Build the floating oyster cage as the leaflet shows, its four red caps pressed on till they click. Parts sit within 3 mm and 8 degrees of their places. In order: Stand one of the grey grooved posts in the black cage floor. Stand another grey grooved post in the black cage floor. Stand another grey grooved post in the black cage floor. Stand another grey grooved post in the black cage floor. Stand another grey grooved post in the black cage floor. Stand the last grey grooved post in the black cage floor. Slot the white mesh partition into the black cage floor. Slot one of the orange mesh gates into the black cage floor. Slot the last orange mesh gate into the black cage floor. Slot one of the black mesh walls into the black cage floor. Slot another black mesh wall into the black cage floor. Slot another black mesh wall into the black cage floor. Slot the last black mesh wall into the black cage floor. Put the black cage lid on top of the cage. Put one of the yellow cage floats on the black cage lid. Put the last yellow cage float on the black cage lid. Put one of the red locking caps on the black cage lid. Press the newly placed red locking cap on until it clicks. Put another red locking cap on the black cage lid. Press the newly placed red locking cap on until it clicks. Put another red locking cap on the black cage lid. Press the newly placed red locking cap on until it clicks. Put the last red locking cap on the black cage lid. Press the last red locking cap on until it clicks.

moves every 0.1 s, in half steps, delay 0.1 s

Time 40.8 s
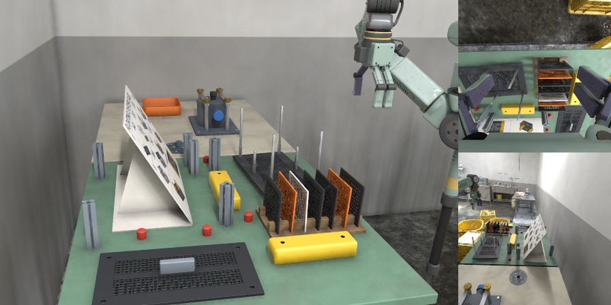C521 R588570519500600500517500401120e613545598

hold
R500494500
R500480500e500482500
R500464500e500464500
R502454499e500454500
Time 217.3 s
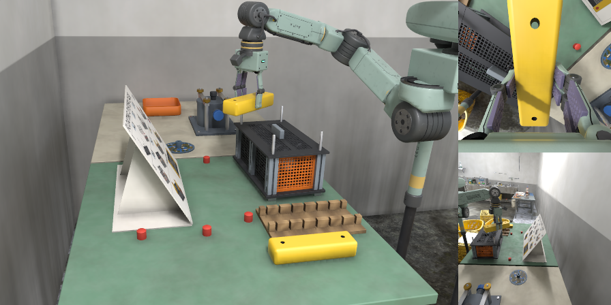C521 R517581572500600500428500569053e599546603

R526474561500538500500
R526484561500536500500e531504511
R526492561500536500500e533508512
R525502559502536499500e533510512
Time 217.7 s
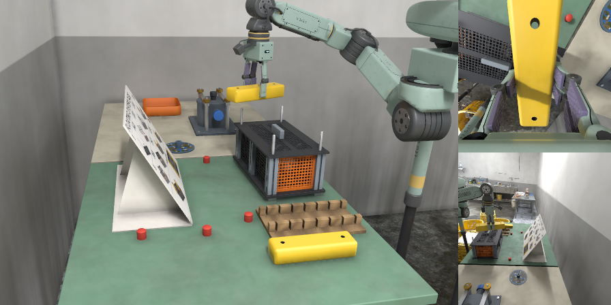C521 R523577585500600499449500586053e606547606

R525512559502536499500e535502510
R521528546499530498500e536500507
R514536529500520500500e529500505
R507534515500510500500
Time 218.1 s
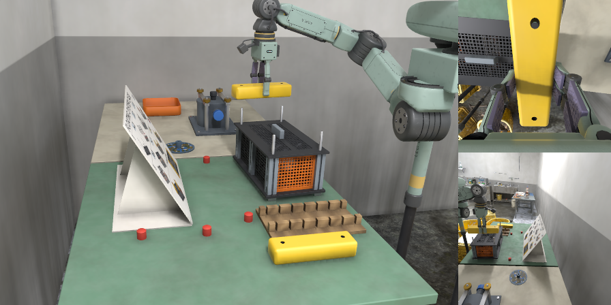C521 R528581595501600499471501596053e613548608

R502524506
R500512500
R499504498
hold
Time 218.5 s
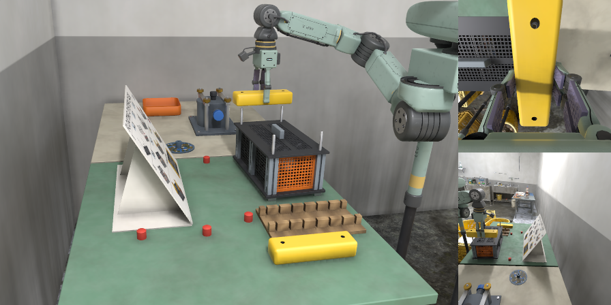C521 R528585597500600499473501596053e614549608

hold
R500506500
R501512502500498500500
R501514502
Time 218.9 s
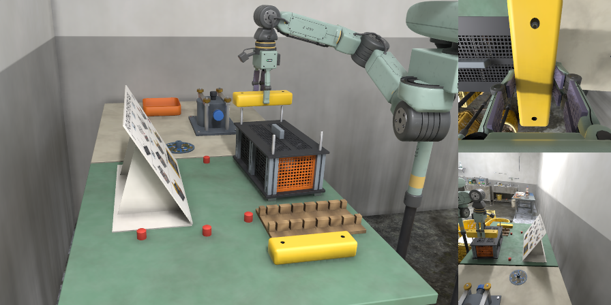C521 R528587597500600500473501596053e614550609

R500514500
R500520500
R500528500
R500546500
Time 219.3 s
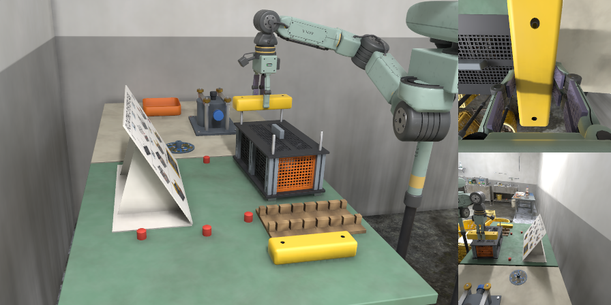C521 R528591597500600500473501596053e615552610

R500558500502500499500
R500550500
R500530500
R500514500
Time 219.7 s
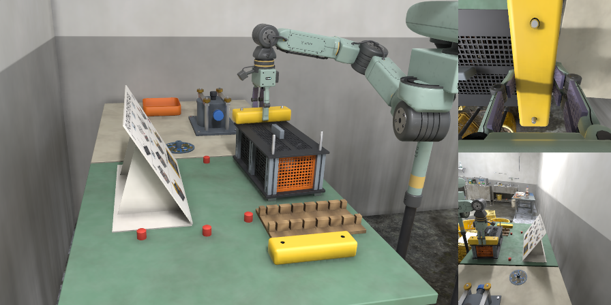C521 R528601597501600500472500596053e615556611

hold
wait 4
R502500499
hold
hold
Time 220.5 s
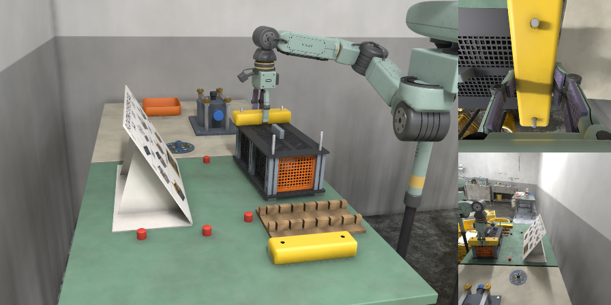C521 R528601597500600500473500596053e616557611

hold
R500502500500500500521
hold
hold
hold
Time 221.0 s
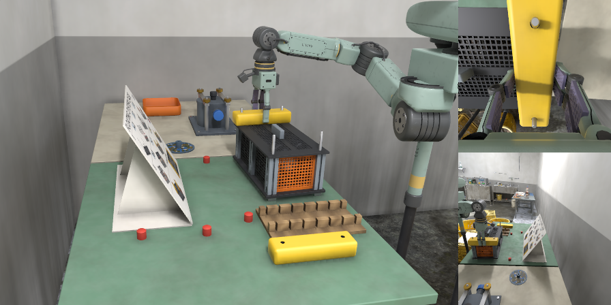C521 R528602597500600500473500596064e616557611

hold
hold
R500492500
R500478500
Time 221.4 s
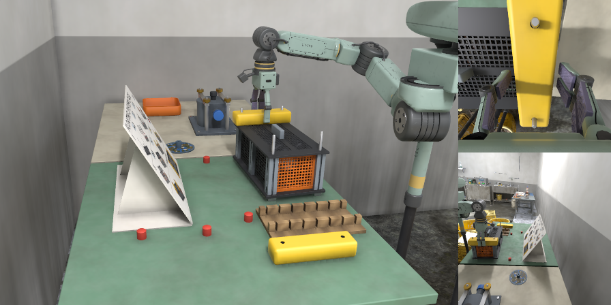C521 R528601597500600500473500596074e616557611

R501464496
R501452489
R505452465
R509464432
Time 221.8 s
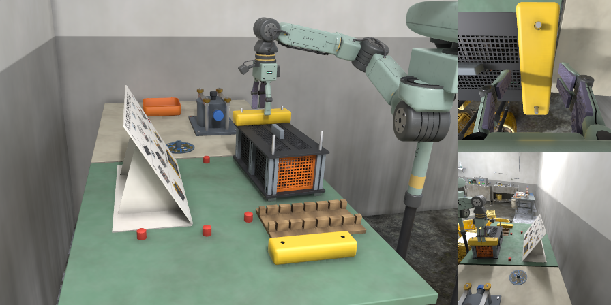C521 R529592593500600500473500596074e615552610

R512480408500502500500
R513490397
R515494390500502500500
R517494389e465502495
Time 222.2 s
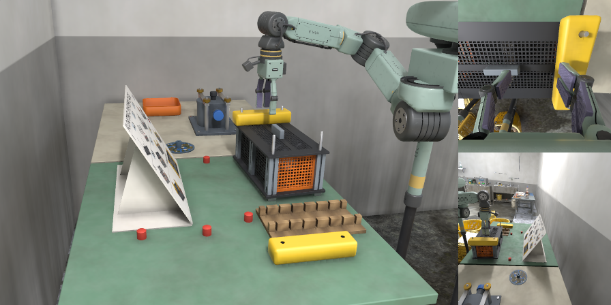C521 R531589572500600501474499597074e612547607

R517494389e456506493
R515494390497502499500e455492485
R515494390e446494482
R516494392e438504482
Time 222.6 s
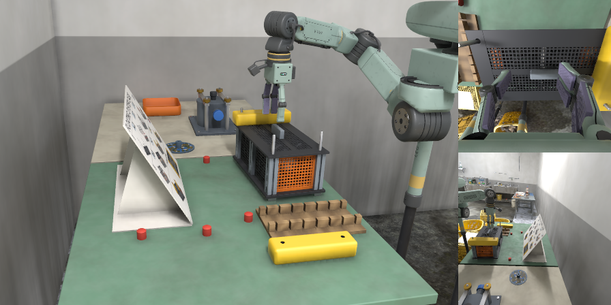C521 R535588549500600501475499597074e603546605

R516496392498502501500e439492474
R514496393e444474463
R516494392500502500500e432484459
R517494389e420496454
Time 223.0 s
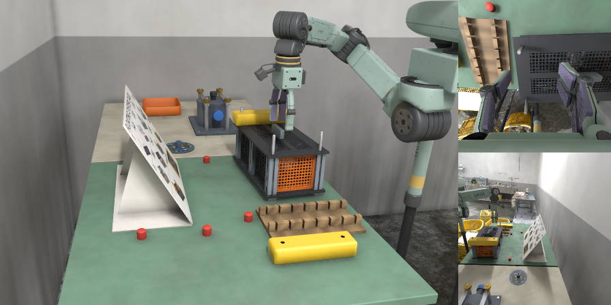C521 R538587526500600501476499597074e589543598

R514500393497502499500e425494451
R514506393e419504444
R515520396e423508443
R512542408498502501500e426524446
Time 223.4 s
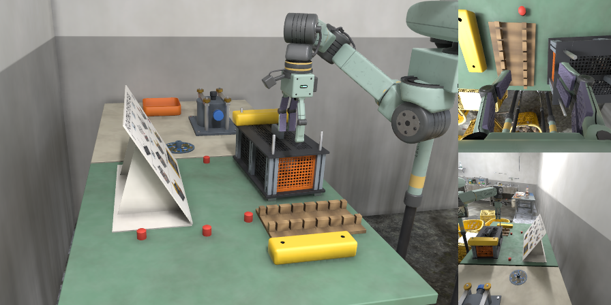C521 R541588504500600501477499597074e572543586

R512558412e425534442
R511566417e435528443
R510568415e442518437
R512568414500502500500e434540431
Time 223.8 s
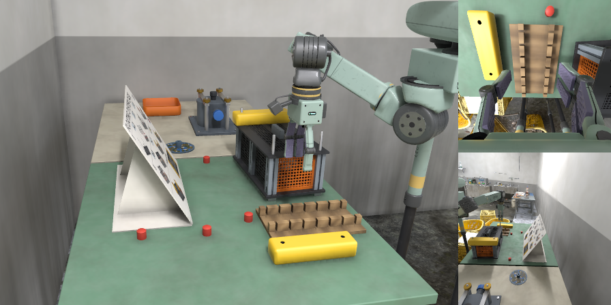C521 R543601485500600501478499598074e558548574

R512568414e436546426
R510568415498502501500e448534424
R512566414
R511564419
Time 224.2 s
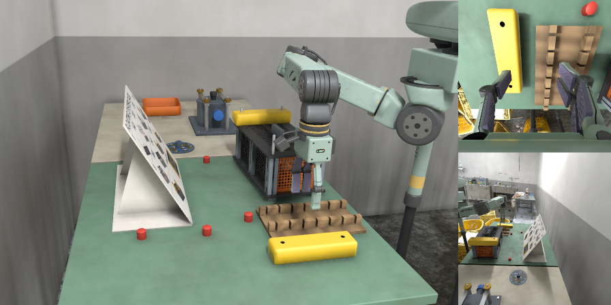C521 R545615467500600501480499598074e546556557

R509558432
R505542456498502501500
R501526479
hold
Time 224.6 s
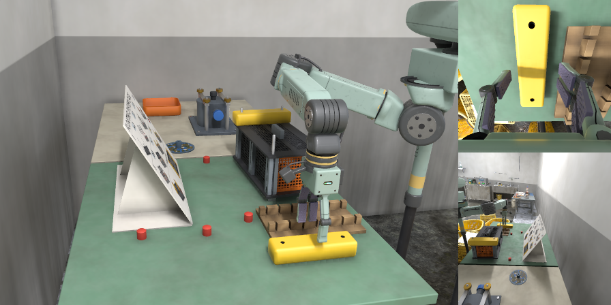C521 R547625457500600501480499598074e542559546

R497502499
hold
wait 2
R500510500
R500522500
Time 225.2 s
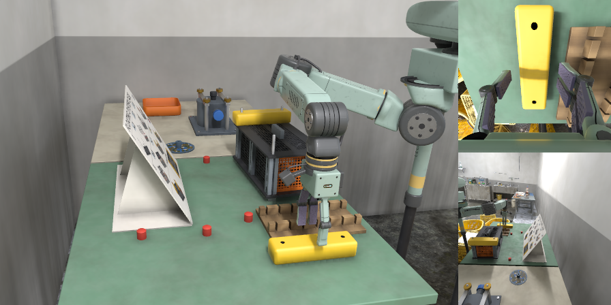C521 R547625457500600500480500598074e542559546

R502536499
R502542499
R501538502
R500526500
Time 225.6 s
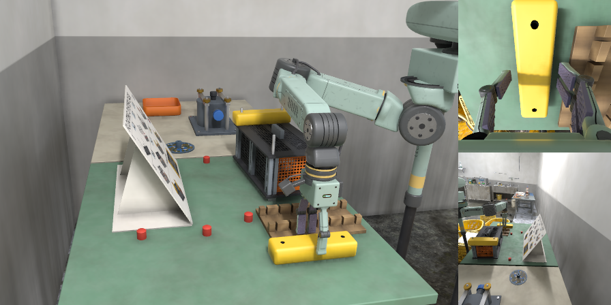C521 R547633457500600500480500598074e541563546

R500512500
hold
hold
R500500500500500500469
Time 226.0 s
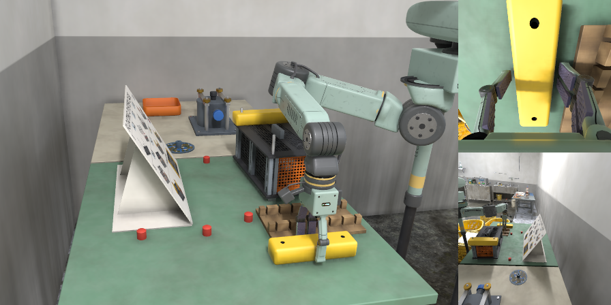C521 R547635457500600500480500598074e541563546

hold
hold
hold
hold
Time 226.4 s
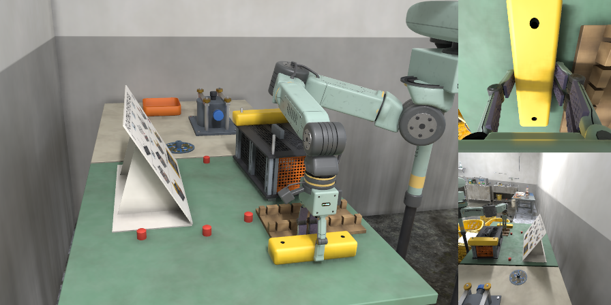C521 R547635457500600500480500598054e540564546

hold
hold
hold
R500490500
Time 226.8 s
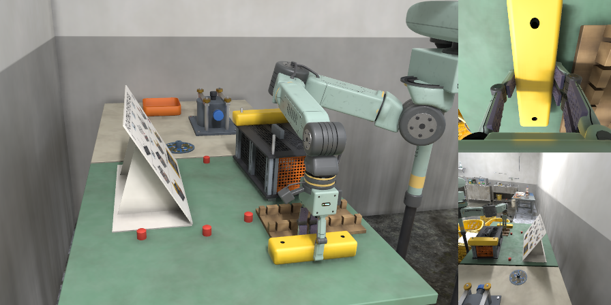C521 R547635457500600500480500598053e540563546

R500474500
R499456511
R498444528500498500500
R501436548
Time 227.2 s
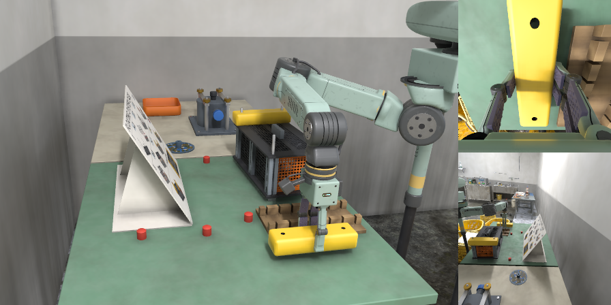C521 R547627459500600500480500598053e542560549

R501428567500498500500e531476570
R500424578500498500500e538478578
R499422582e544476578
R499422582502498499500e546478571
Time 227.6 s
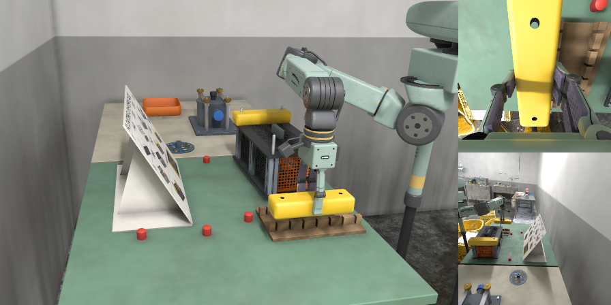C521 R547612474500600499479501598053e550554565

R500420584502496499500
R499422582
R499422582501498497500
R500420584501498497500
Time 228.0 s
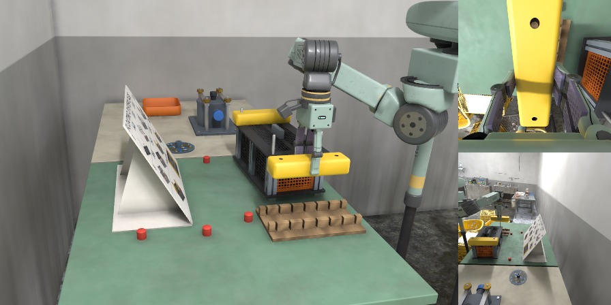C521 R547595492500600499477500597053e561551580

R499420582502496499500
R500426584
R500440584502498499500e566480548
R499458593e576484553
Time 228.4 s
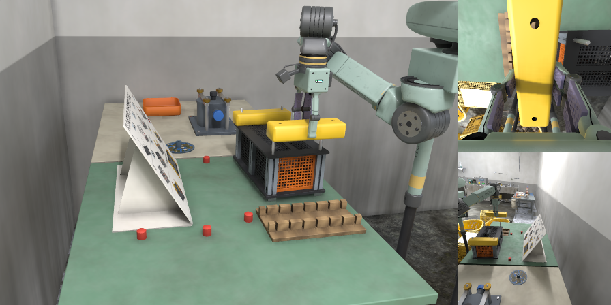C521 R547580509500600500475500597053e574549590

R498482604502498499500e591492559
R499510593500496500500e579512554
R499532563e565506538
R498540534e547496521
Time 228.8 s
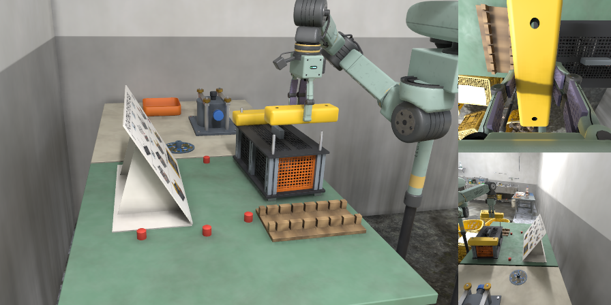C521 R547581527500600499473500596053e590550601

R501532515502500499500e523496507
R499518503
R500508500
hold
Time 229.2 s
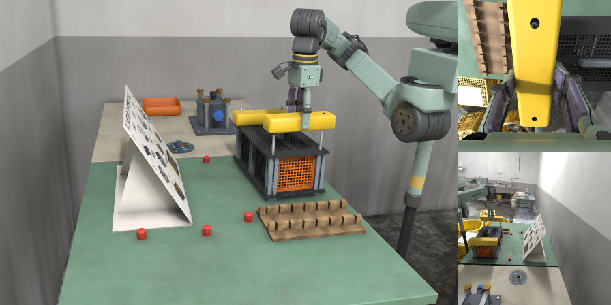C521 R547585529500600500473500596053e593550603

hold
hold
R499506498
R499512498
R499514498
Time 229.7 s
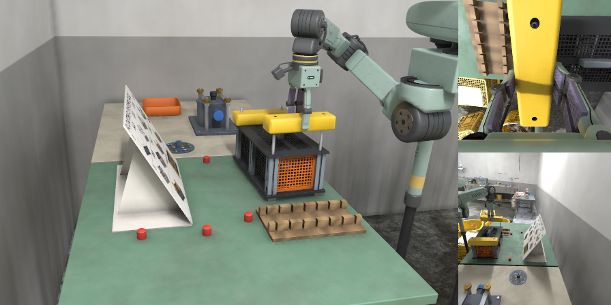C521 R547586529500600500473500596053e593550603

R500514500
R500520500
R500530500
R500546500
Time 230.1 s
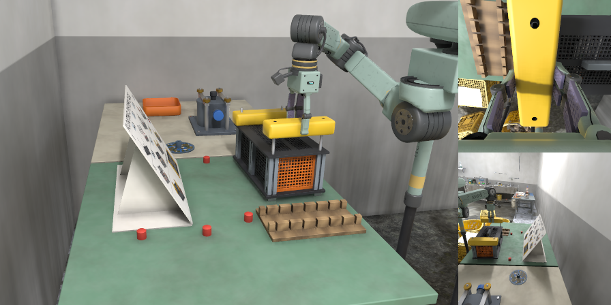C521 R547590529500600500473500596053e593552603

R500558500
R501548502
R500528500
R500512500
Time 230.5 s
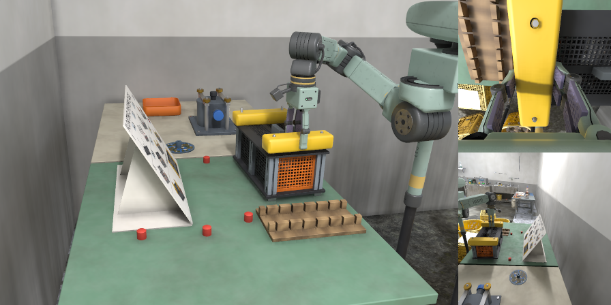C521 R547601529500600500473500596053e593556605

R500504500
hold
hold
R500500500500500500521
hold
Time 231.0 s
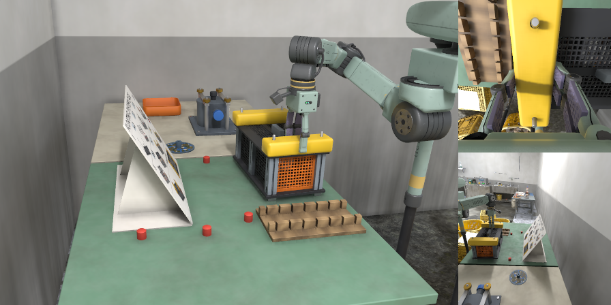C521 R547601529500600500473500596053e593557605

hold
hold
hold
hold
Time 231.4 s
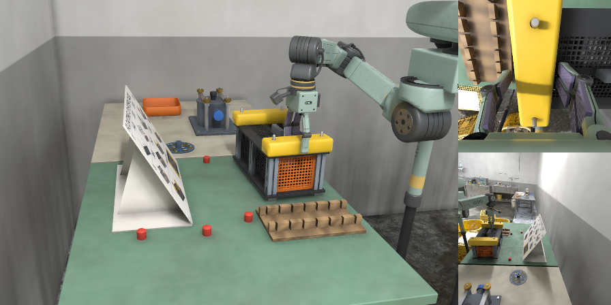C521 R547601529500600500473500596074e593557605

R500492500
R500480500
R500460500500500500468
R500436500
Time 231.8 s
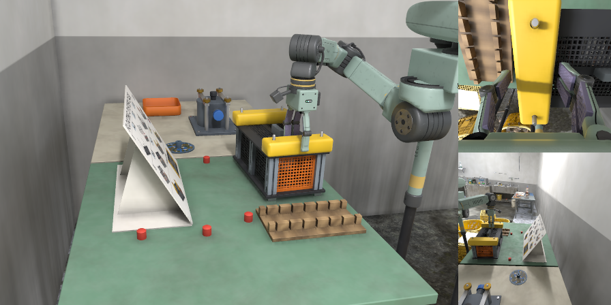C521 R547599529500600500473500596074e593555604

R493432492
R481442479500496500500
R462462460500492500500
R442480439500486500500
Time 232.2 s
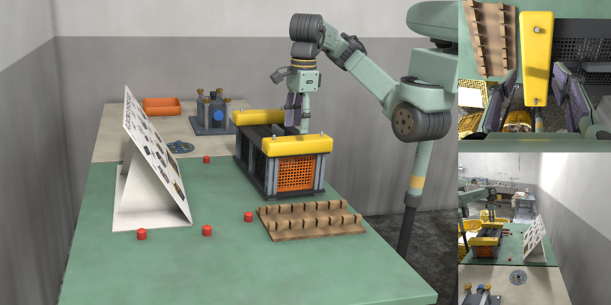C521 R545586526500600500471500596050e588548599

R429496424500484500500
R427508423500484500500
R427516423500484500500
R427524423499482503500
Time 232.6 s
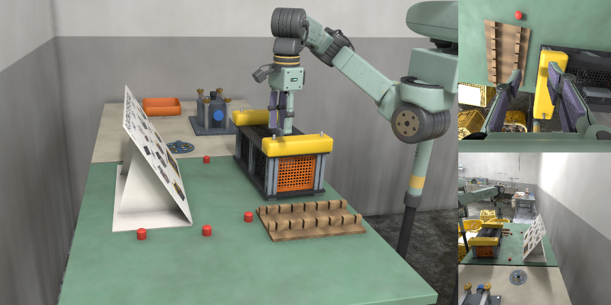C521 R530585511501600501461500592042e571545585

R433534429499484503500
R445544442499488503500
R461558458499492503500
R476578476499494503500
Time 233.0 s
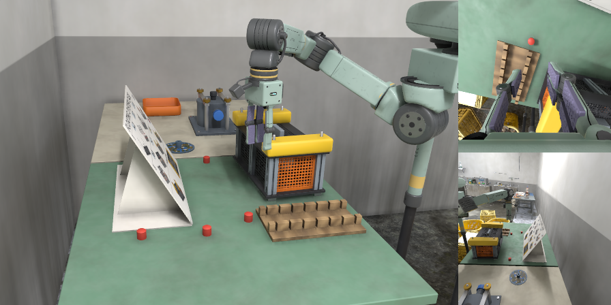C521 R517592498501600500451500587042e559548575

R486594488
R491602492500498500500
R493608492500498500500
R496606493e482558502
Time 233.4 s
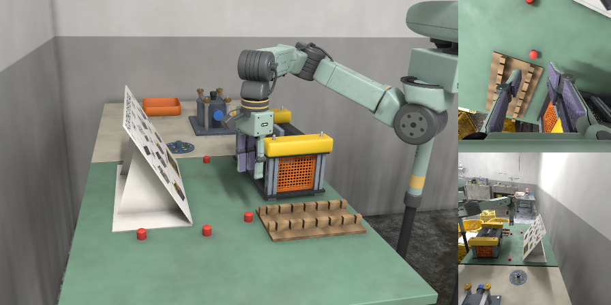C521 R514612495501600501449500586042e555558574

R496588495e487550504
R497562499
R500534500
R500514500
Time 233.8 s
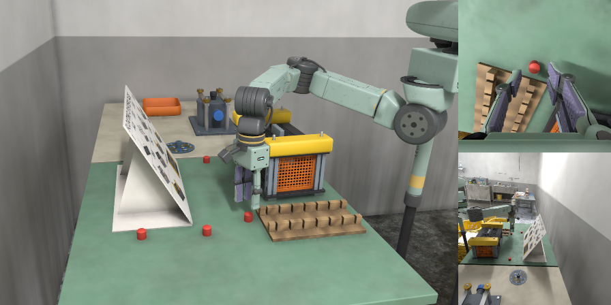C521 R513629494501600500449500586042e553565575

hold
hold
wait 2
R501516502
R503530501
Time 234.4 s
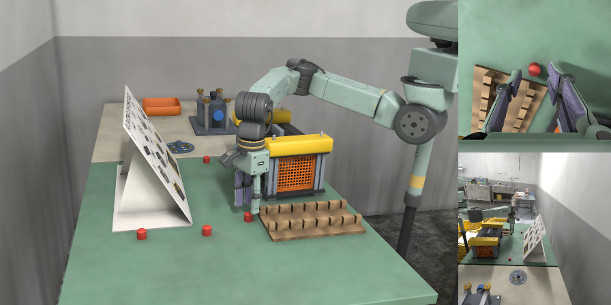C521 R513630494500600500449500586042e553566575

R502536499
R500532500
R500520500
hold
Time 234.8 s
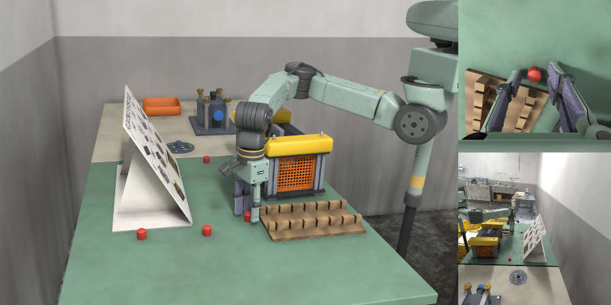C521 R514637494500600500449500586042e552569575

hold
R500500500500500500460
R500500500500500500460
R500500500500500500460
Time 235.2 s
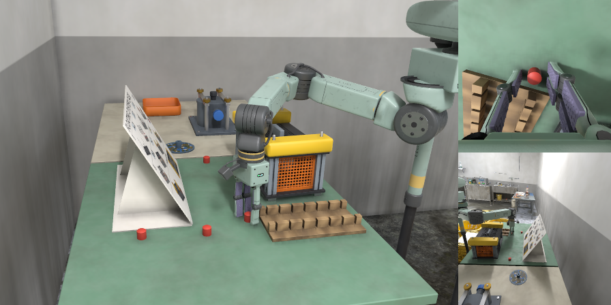C521 R514637494500600500449500586035e552569575

hold
hold
hold
hold
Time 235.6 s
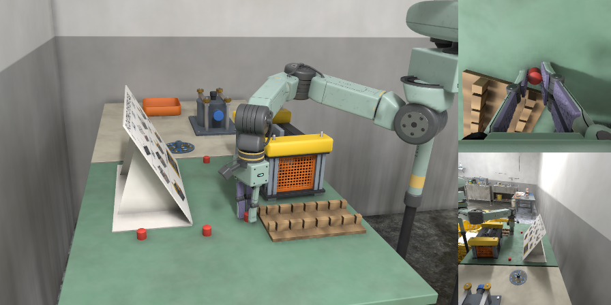C521 R514637494500600500449500586020e552569575

hold
R500498500
R500486500
R500466500
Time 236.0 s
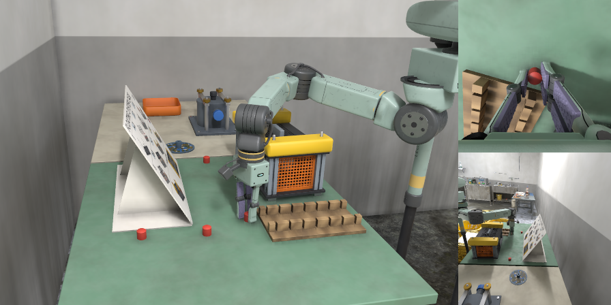C521 R514636494500600500449500586020e552569575

R500436500
R501414502
R506402504
R511398509
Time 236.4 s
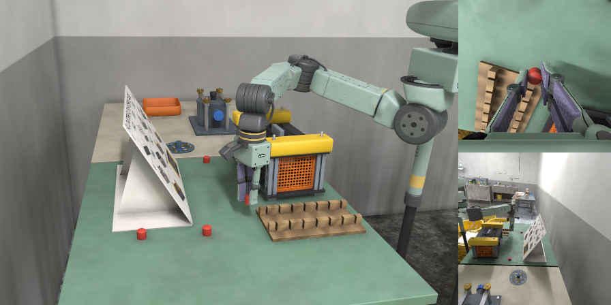C521 R514620494500600500449500586020e554560575

R518402515
R525406519
R531414526
R540416531
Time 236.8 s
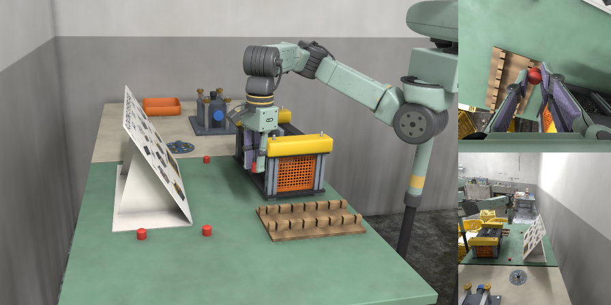C521 R519599498500600500449500586020e560551578

R548436539
R558452549
R568464556
R574466560
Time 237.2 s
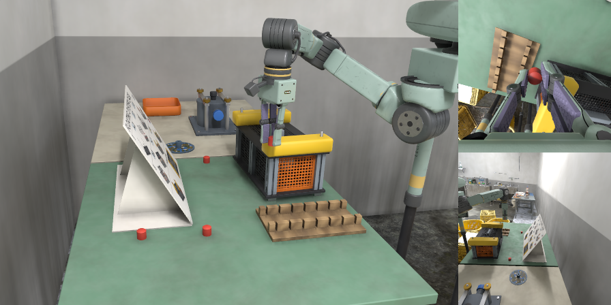C521 R531588508499600500449500586020e571546587

R577466561e564506555
R580466565
R578470565
R580474565
